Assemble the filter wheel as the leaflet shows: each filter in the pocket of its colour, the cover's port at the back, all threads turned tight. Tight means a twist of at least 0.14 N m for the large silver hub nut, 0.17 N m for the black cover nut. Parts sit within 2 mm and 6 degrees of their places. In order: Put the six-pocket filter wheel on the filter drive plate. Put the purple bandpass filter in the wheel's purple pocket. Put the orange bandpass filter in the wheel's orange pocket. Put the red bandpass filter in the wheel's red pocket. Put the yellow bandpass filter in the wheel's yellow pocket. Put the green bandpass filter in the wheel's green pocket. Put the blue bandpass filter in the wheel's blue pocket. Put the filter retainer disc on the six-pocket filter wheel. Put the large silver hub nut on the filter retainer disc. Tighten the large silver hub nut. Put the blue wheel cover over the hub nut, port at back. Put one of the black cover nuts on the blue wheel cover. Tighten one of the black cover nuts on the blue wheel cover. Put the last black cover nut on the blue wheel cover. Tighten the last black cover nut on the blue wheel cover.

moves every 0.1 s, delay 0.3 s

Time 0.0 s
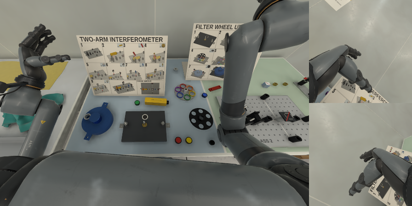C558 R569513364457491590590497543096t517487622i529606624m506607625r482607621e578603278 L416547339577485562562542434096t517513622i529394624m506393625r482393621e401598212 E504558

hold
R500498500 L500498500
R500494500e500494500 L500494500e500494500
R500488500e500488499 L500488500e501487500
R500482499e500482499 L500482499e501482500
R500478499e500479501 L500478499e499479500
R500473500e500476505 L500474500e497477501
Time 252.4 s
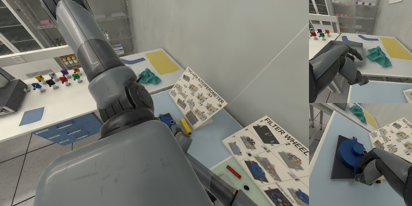C552 R533674315501600500486500599024t517526623i525566624m506567625r487541560e579590221 L472633395546577545570501428037t517491624i527417625m506456575r487460566e446516337 E566553

R503499500500477501500r500500503
R503498500500491500500t500500501
R501499499i500501501
hold
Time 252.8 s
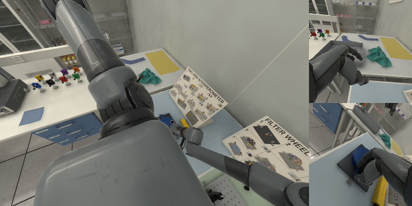C553 R534674315500600500436500577024t517526623i525567624m506567625r487540566e578565239 L472633395546577545570500428037t517491624i527417625m506456575r487460566e446516336 E566553

hold
hold
hold
hold
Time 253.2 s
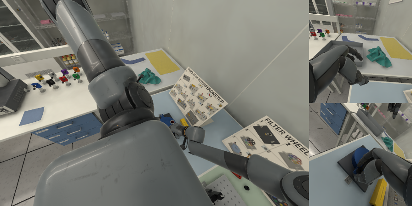C553 R534674315500600500435500576025t517526624i525568625m506567625r487540566e577563241 L472632395546577545570500428037t517491624i527417625m506456575r487460566e446516337 E566553

hold
hold
R500499499500502500500t500505500i500495500m500497500
R500499500500503500500t500506500i499493500m500495500
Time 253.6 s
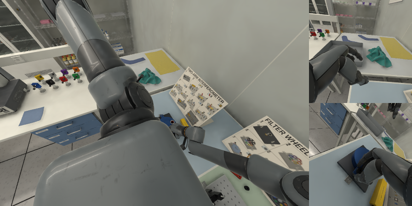C553 R535674315500600500435500576025t517526624i525568625m506567625r487540566e577563240 L472633395546577545570500428037t517491624i527417625m506456575r487460566e447516336 E566553

R500500500500503500500t500506500m500495500
R500500500500503500500t500502499i500498499m500498500e502504497
R500500500500504500500t500505498i500497499m500499499e501504498
R500500500500504500500t501510497i500495498m500497498r500500497e502504497
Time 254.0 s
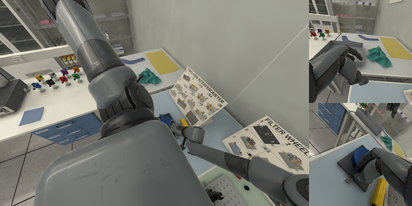C553 R534674315500600500438500578016t517530624i525563625m506563625r487540566e578565239 L472633395546577545570500428037t517491624i527417625m506456575r487460566e446516337 E566553

R500500500500503500500t501515496i499493498m500495498e503505495
R499500500500506500500t502518494i499491497m500493497r500500497e505509491
R498500500500522500500t502520493i499491497m500493497r500500497e510531474
R498500501500540500500r500500497
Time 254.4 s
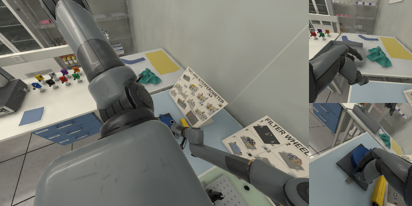C553 R534674315500600500442500582013t517532623i525561624m506562624r487540564e579567237 L472632395546577545570500428037t517491624i527417625m506456575r487460566e446516337 E566553

R499499501500549500500r500500497e493559462
R500499501500551500500t504518494i499493498m500495498r500500497
R500499502500552499500e469542489
R500499502500552499500r500501498
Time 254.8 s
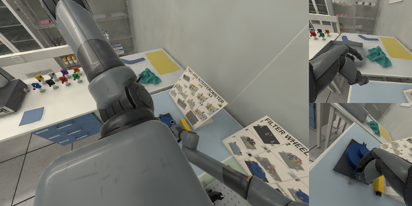C553 R534674315500600499489501599012t515533623i525561624m506562623r487540561e580585224 L472632395546577545570500428037t517491624i527417625m506456575r487460566e446516337 E566553

R500500502500551499500t504516495r500501498e457526508
R501499502499548499500e458515516
R500499501499530499500m500495498r500501499
R500499501500511499500t503516495i499493498
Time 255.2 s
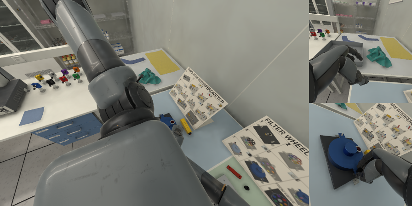C553 R534674315499600500562500579012t516533623i525561624m506561623r487541558e566601222 L472632395546577545570500428037t517491624i527417625m506456575r487460566e447516337 E566553

Rt503515495m500496498r500502499
hold
Rt503514496i499494498m500496499e502496503
Re506492506
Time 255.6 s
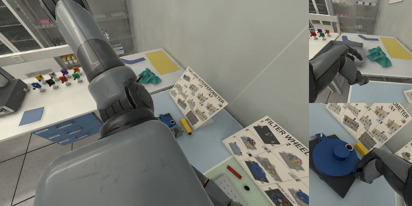C553 R534674315500600500581500559012t516532623i525561625m506561623r487542557e558603224 L472632395546577545570500428037t517491624i527417625m506456575r487460566e447515336 E566553

Re508489509
Rt502512496i500495498m500497498e508487510
R500499500500501500500t501505498i500498499m500499499
R500499500500502501500t500499500i500501500m500501500
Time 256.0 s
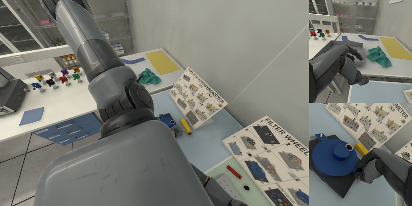C553 R534674316500600500581500559012t517532623i525561624m506561624r486543556e560600227 L472632395546577545570500428037t517491624i527417625m506456575r487460566e447516337 E566553

R500499500499502500500i500501500m500501500e497503499
Rt500499500i500502500m500502500e497503499
R500500500500499500500t500499500i500502500m500503500
R500500500500496501500t500496500i500504500m500504500e501504494
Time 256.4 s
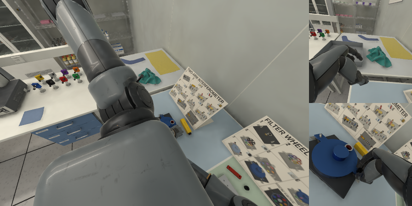C553 R534674316500600500582500557016t516530624i525562624m506562624r486543556e560599228 L472633395546577545570500428037t517491624i527417625m506456575r487460566e446516337 E566553

R501500500500478501500e513505484
R501501499501457500500i500503500m500501500r500499502
R501500499501446500500m500501500r500499505
R501500498501444500500i500501500m500501501r500499505e542468496
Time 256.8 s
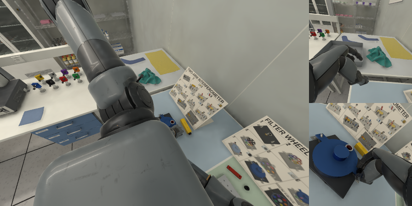C553 R534674316499600499573501568022t516527624i525566624m506566624r486543556e563600224 L472633395546577545570500428037t517491624i527417625m506456575r487460566e447516336 E566553

R500500498501444501500r500499505
R499500499500443501500r500499505e525447523
R499500499500444501500r500499504
R501499500500448501500r500499503
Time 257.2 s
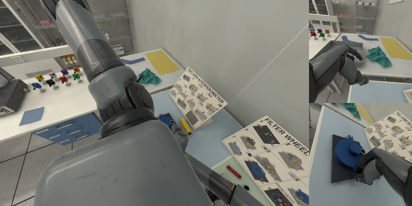C553 R534674315501600500500500600025t516526623i525567624m506568625r487542562e579588223 L472632395546577545570500428037t517491624i527417625m506456575r487460566e446516337 E566553

R503498500500465501500
hold
R502499499r500500501
hold
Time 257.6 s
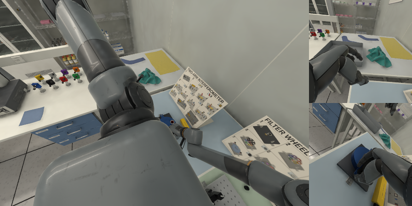C553 R534674315501600500434500575025t516526623i525567624m506568625r487540566e577564240 L472633395546577545570500428037t517491624i527417625m506456575r487460566e446516336 E566553

hold
R500500500500499500500
R499500501500500500500t501504500i500496500m500495500
R499500501500502500500t501505500
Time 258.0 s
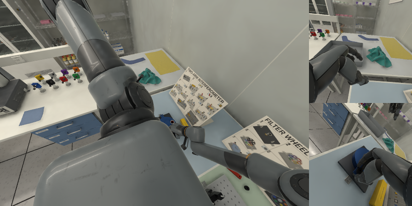C553 R534674315500600500433500574025t516526623i525567624m506568625r487540567e576563242 L472632395546577545570500428037t517491624i527417625m506456575r487460566e446516337 E566553

R500500500500503500500i500496500m500495500
R501500499500503500500t500499500m500498500
R500500499500504500500t500506498i500498499m500498498r500500499
R500500500500504500500t501515495i500494498m500493497r500500497
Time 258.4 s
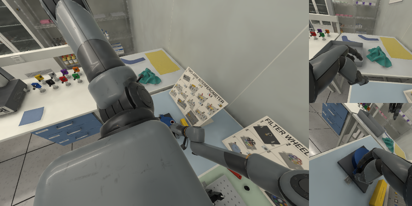C553 R535674315500600500435500576018t517529624i525564624m506563625r487540567e577563240 L472633395546577545570500428037t517491624i527417625m506456575r487460566e447516336 E566553

R500500500500503500500t502521493i499491497m500490496
R500499500500503500500t502518494m500492497r500500497
R499499500500510500500t502518494i499491497m500492496r500500497
R497500501500525500500r500500497
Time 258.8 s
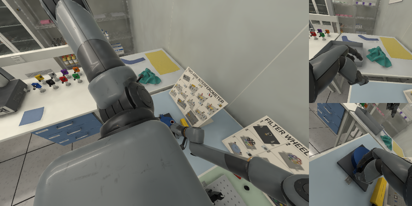C553 R535674315500600500439500579012t517532622i525562624m506561624r487540564e578565239 L472633395546577545570500428037t517491624i527417625m506456575r487460566e446516337 E566553

R498500501500539500500t503521493i499491497m500491496r500500497
R500499501500546500500t504523491i499491497r500500497e490564458
R500499501500550500500t504525490i499490497m500490496
R500500502500552499500t504523491m500490496r500501497e467543486
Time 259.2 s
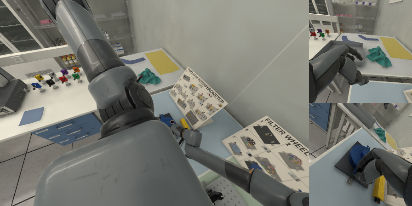C553 R534674315500600499469500595012t516532623i525560623m506560623r487540561e582581226 L472632395546577545570500428037t517491624i527417625m506456575r487460566e446516337 E566553

R500500502500551499500t503521492m500491496e464528503
R500500502500551499500t503520493i499490497
R500500502500548499500t503519494i499492497m500492497r500501499e456518514
R500499501500530499500t503518494m500493497
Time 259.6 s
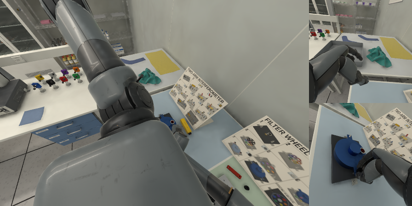C553 R534674315499600500543501590011t517533623i525561624m506560624r487541558e570600219 L472632395546577545570500428037t517491624i527417625m506456575r487460566e447516337 E566553

R500499501500511499500t503517495i499493498m500494498r500501499
Rt503515495i500494498
Rt503513496i500495499m500495498
Rt503514495i500495498
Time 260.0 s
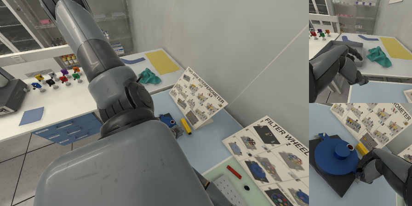C553 R534674315500600500579500562012t516532623i525561624m506560624r487542557e558604222 L472632395546577545570500428037t517491624i527417625m506456575r487460566e447515336 E566553

Re504494505
Ri500494498e508489509
Rt502513496e509488510
R500499501500501500500t501506498i500498499m500498499
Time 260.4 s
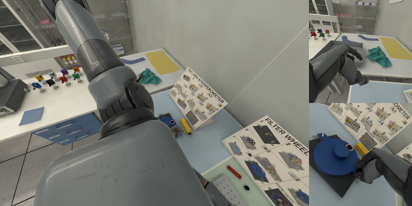C553 R534674316500600500579500562012t517532623i525561624m506560624r486542556e558603224 L472632395546577545570500428037t517491624i527417625m506456575r487460566e446516337 E566553

R500499501500502500500t500499500i500501500m500501500
Ri500502500
Rt500499500i500502500m500502500e497503498
Rt500499500i500503500m500503500
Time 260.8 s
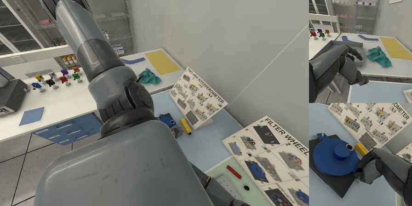C553 R534674316500600500580500561014t517531623i525562624m506561624r486542556e560601226 L472633395546577545570500428037t517491624i527417625m506456575r487460566e446516337 E566553

R500500500500497501500t500498500m500503500e499504495
R500500500500480501500t501498500m500503500e508508483
R500501499500461500500m500501500e525503476
R502500498501451500500t500499500i500501500m500502500r500499503e533496477
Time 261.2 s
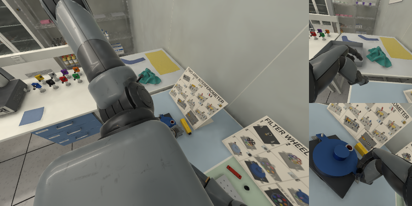C553 R534674316500600500579500562019t516529623i525565624m506564624r486542556e559602225 L472633395546577545570500428037t517491624i527417625m506456575r487460566e446516337 E566553

R502500498501448500500r500499505
R501500498501448501500t500499500i500502500m500502500r500499505
R500500499501448501500i500502501r500499506e536454516
R499499500500454501500r500499505 L499501501
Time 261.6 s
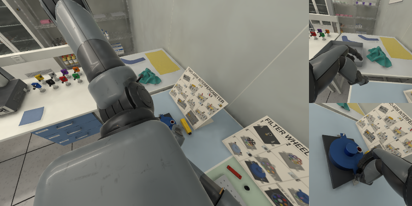C553 R534674316501600500524500597022t517527623i525566624m506566624r487542559e571600217 L472632395546577545570500428037t517491624i527417625m506456575r487460566e446515337 E566553

R500500500500461501500r500499505
R501500499500466501500
R503499499500480501500
hold
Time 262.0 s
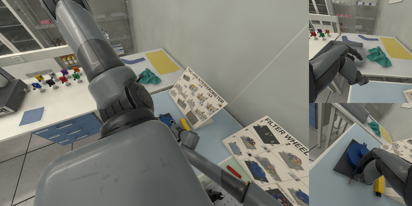C553 R533674315500600500456500590024t517527623i525568625m506567624r487540565e582579227 L472633395546577545570500428037t517491624i527417625m506456575r487460566e446516337 E566553

R501499499
R501499499500500500500
hold
R500500500
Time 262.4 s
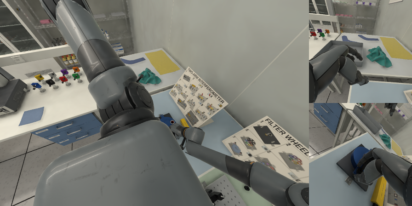C553 R535674315500600500441500581024t517527623i525568625m506567624r487540567e580568235 L472633395546577545570500428037t517491624i527417625m506456575r487460566e447516336 E566553

Re499497502
Rt500501501i500496500m500498501
R500500500500501500500t500503501i499494500m500496501
R501499499500503500500t500504500m500495500
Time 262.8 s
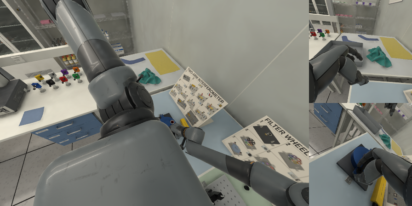C553 R534674315500600500441500581024t517527623i525568625m506567624r487540567e580568236 L472633395546577545570500428037t517491624i527417625m506456575r487460566e446516337 E566553

R501499499500504500500t500505500i500495500m500494500
R501500499500504500500t500503499i500498499m500498499
R501500500500503500500t501509497i500494498m500496498r500500498e502504496
R500500500500503500500t501515495i499491497m500494496r500500497e501504497
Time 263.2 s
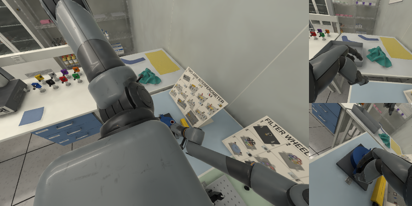C553 R534673315500600500444500583016t517530624i525563625m506563625r487540567e581570234 L472633395546577545570500428037t517491624i527417625m506456575r487460566e446516337 E566553

R500500500500503500500t501516495i499490497m500492497
R500499500500506500500t502517495i499490497m500492497r500500497
R499500500500520500500t502514496i499492497m500495498r500500497
R499500501500535500500t502513496e494557460
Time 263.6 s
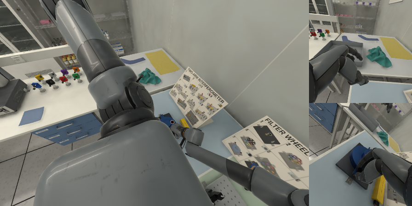C553 R534674315500600500448500585012t517532623i525561625m506561624r487540564e582572232 L472633395546577545570500428037t517491624i527417625m506456575r487460566e446516336 E566553

R500499500500544500500t502515496r500500497
R501500501500546499500t502516495m500494498e471548477
R501500501500547499500t503517494i499490497m500493497r500500497
R501500502500547499500t502516494i499490497r500501498e461529499
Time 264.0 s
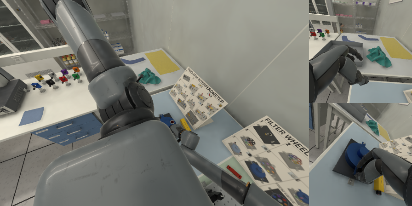C553 R534674315499600500490500600012t517532623i525561624m506561624r487540561e578592219 L472632395546577545570500428037t517491624i527417625m506456575r487460566e446515337 E566553

R501500502499546499500t502515495i499491497m500494497r500501498
R501500501499544499500m500495498e460513515
R501499500500529499500
Rr500501499
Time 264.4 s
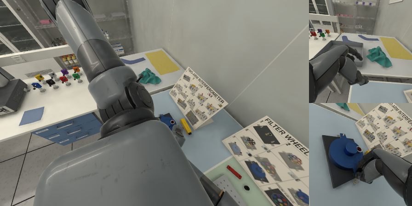C553 R534674315499600500557501582012t517532623i525561624m506560624r487541558e563606217 L472633395546577545570500428037t517491624i527417625m506456575r487460566e447516337 E566553

R501499500
R501499500500500500500
hold
Rt502513496i500494498m500496498r500501500
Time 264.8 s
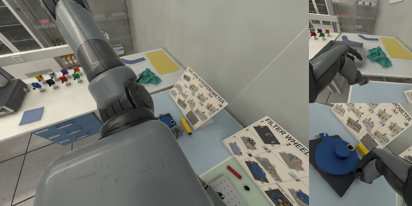C553 R534674315500600500576500565012t517532623i525561624m506560624r487542557e556607220 L472633395546577545570500428037t517491624i527417625m506456575r487460566e447516336 E566553

R501499500500500500500t501505499i500498500m500499500e504496504
R501499500500501500500t500499500i500501500m500501500r500499500e504495506
R501500500500501500500t500499500i500501500m500501500r500499500e502496504
Rt500499500i500502500m500502500e501498502
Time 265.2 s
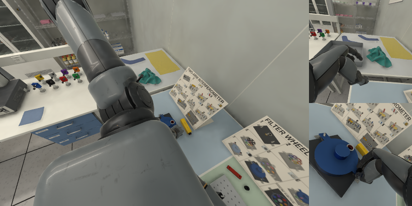C553 R534674315500600500577500564013t517532623i525561624m506560624r486543557e556606220 L472633395546577545570500428037t517491624i527417625m506456575r487460566e447516337 E566553

R500500500500498500500t500499500i500502500m500503500
R500500500500495500500t500498500i500503500m500504500
R500500500500478500500t500498500
R500500499500458500500t500498499
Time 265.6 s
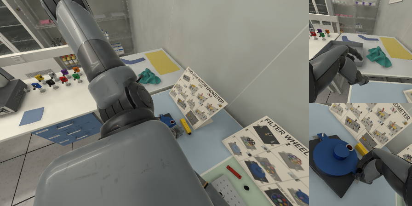C553 R534674316500600500577500563018t517529624i525563625m506563624r487542557e557606221 L472633395546577545570500428037t517491624i527417625m506456575r487460566e446516337 E566553

R501500498500449501500t500499500i500502500m500502500r500499504
R500499498501447501500r500499505
R499499499501446501500m500502501r500499507e539460508
R499500500501446501500r500500506
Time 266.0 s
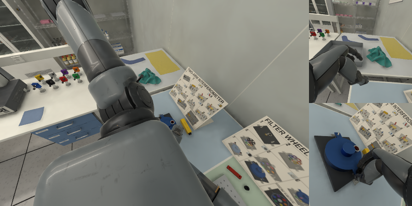C553 R534674315501600499536501593023t517526623i525566625m506566624r487541557e570601217 L472633395546577545570500428037t517491624i527417625m506456575r487460566e447516337 E566553

R499499500500452501500
R499499499500459502500r500500503
R501499500500472501500
R504498501500487500500
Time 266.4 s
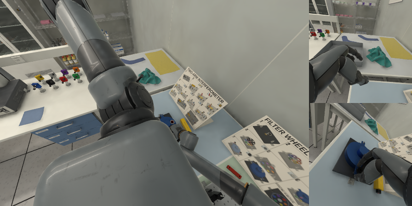C553 R534674315501600500460501592025t517526624i525567625m506568625r487541565e582580226 L472632395546577545570500428037t517491624i527417625m506456575r487460566e446516337 E566553

hold
hold
hold
hold
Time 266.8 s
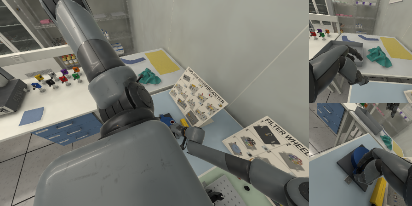C553 R535674315501600500438500578025t517526624i525567625m506568625r487540567e579565238 L472633395546577545570500428037t517491624i527417625m506456575r487460566e447516336 E566553

R498500500500502500500t500503500i500497500m500497500
R498500500500503500500t500505500i500495500m500494500e506512490
R500500500500503500500e506513488
R501500499500503500500t500504500i500495500m500495500e504511491
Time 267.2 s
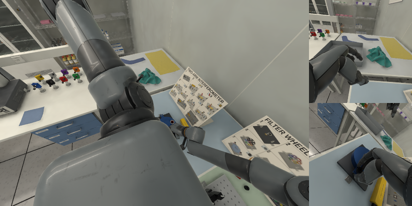C553 R534674315500600500439500579024t517527624i525567625m506567625r487540567e579566238 L472633395546577545570500428037t517491624i527417625m506456575r487460566e446516337 E566553

R500500499500504500500t500504499i500498499m500498499
R500500500500504500500t501514495i499493497m500493496r500500498
R500500500500503500500t503523491i499489496m500489494r500500497
R500499500500506500500t502518494i499491497m500491496
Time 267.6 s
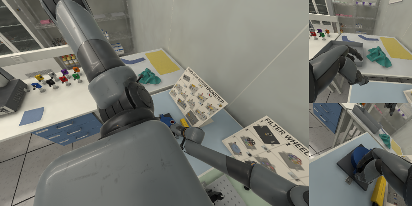C553 R534674315500600500443500582015t517531624i525562625m506562625r487540567e581571233 L472633395546577545570500428037t517491624i527417625m506456575r487460566e446516337 E566553

R498499500500518500500t502518494i499491498r500500497
R499499501500532500500t503519493i499490497m500491496r500500497
R500499501500541500500t503522492m500490496e479559462
R500499501500545500500t503520493m500491497r500500497
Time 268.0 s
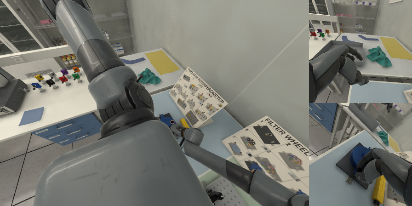C553 R534674314500600499455501589012t516532623i525561624m506561624r487540564e582580226 L472633395546577545570500428037t517491624i527417625m506456575r487460566e446516336 E566553

R500499501500546499500t502518494i499491497e463540485
R500500502500547499500t502517494m500492496r500500497e462528498
R501500502500547499500t502516495i499492498m500492497r500501497e462519508
R501499501500546499500t502515495i499493498m500494497e461512515
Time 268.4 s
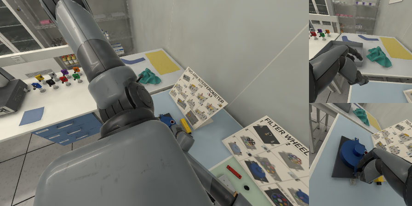C553 R534674315499600499518501598012t517533623i525561624m506561624r487541560e571602214 L472632395546577545570500428037t517491624i527417625m506456575r487460566e447516337 E566553

R501499501500533499500
R500499501500513499500t501514496i500494498m500495498r500501499e490500508
Rt501513496
R501499500500500500500r500501499
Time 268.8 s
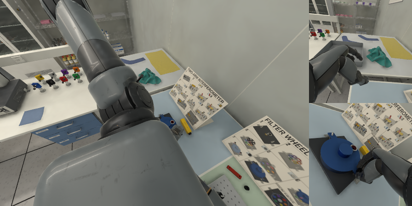C553 R534674315499600500572500569012t517532623i525561624m506560624r487541557e555608218 L472633395546577545570500428037t517491624i527417625m506456575r487460566e447516337 E566553

Rt501512496i500495498m500496498
R500499500500501500500t501505498i500498499m500498499
R500499500500502499500t500499500i500500501m500501500e502497504
Ri500501500m500501500r500499501e503496505
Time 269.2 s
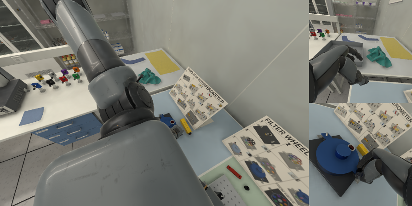C553 R534674316499600500574500567013t517532623i525561624m506561624r486543556e555608219 L472632395546577545570500428037t517491624i527417625m506456575r487460566e446516337 E566553

Rt500499500i500502500m500502500
Rt500499500m500502500
R500500500500497501500t500497500i500504500m500504500
R500500500500481501500t500496500
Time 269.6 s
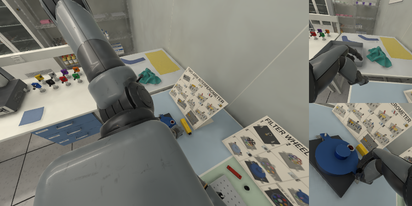C553 R534673316500600500576499566017t517529623i525562625m506562624r487542557e556607220 L472633395546577545570500428037t517491624i527417625m506456575r487460566e446516336 E566553

R500500499500460500500t500498500i500503500m500503500r500500501e539486489
R501500498500448500500r500499505
R502500498500445501500i500501500r500498506e547467499
R501500499501445501500i500501500m500501500r500499506e541455512
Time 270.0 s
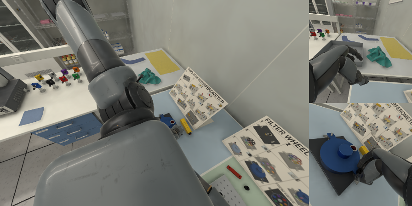C553 R534674316500600500553500585024t517526623i525566625m506566624r487542557e564604217 L472633395546577545570500428037t517491624i527417625m506456575r487460566e447516336 E566553

R499500499501444501500r500500505
R499499499500452501500
R501499500500464501500r500500502
R501499500500472501500r500500501
